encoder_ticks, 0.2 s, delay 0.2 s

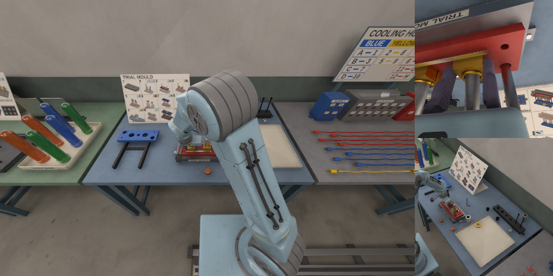R joints -47 29 -12 112 -12 35 31, 465 286 68, 21 0 -98, 0 100 0, 39. Torso joints 430. Base. Head 0 47. Camera 19 184 617, 68 0 -73, 0 -100 0
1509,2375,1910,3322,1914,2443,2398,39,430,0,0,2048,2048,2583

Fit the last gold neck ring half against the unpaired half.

1510,2375,1911,3322,1914,2443,2397,54,430,0,0,2048,2047,2583
